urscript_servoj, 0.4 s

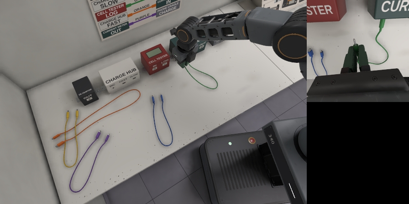R joints 49 55 72 0 54 11, 430 -429 91, -1 0 -100, -87 -49 0, 9. Torso joints 519. Base. Camera 619 73 793, -5 -42 -90, -99 13 -1
servoj([0.8577, 0.9637, 1.2517, -0.0035, 0.9344, 0.1976])
rq_move(231)
set_torso([0.519])
set_base([0.000, 0.000, 0.0000])

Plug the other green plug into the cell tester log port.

servoj([0.8411, 1.0145, 1.1529, -0.0019, 0.9830, 0.3615])
rq_move(238)
